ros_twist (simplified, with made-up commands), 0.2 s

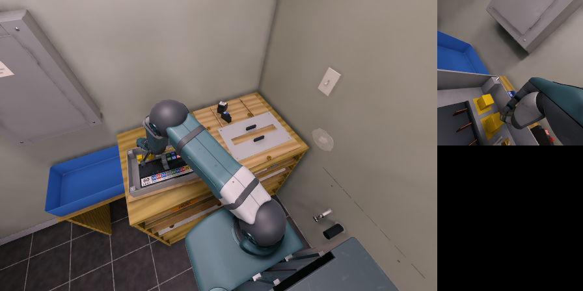R 664 279 78, 23 8 -97, 88 41 24, 0, tips 15 36 124, 17 51 125, 6 44 74. Base. Head -24 54. Camera 7 143 870, 54 -24 -81, -41 -91 0

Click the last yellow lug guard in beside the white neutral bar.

twist: {linear: {x: 0.000, y: 0.001, z: -0.033}, angular: {x: 0.00, y: 0.00, z: 0.00}}
gripper: {position: 0.000}
thumb: {thumb_x: 0.000, thumb_y: 0.013, thumb_z: 0.000}
index: {index_x: 0.000, index_y: 0.000, index_z: 0.000}
middle: {middle_x: 0.000, middle_y: 0.000, middle_z: 0.000}
cmd_vel: {linear: {x: 0.000, y: 0.000}, angular: {z: 0.00}}
head: {pan: 0.00, tilt: 0.00}
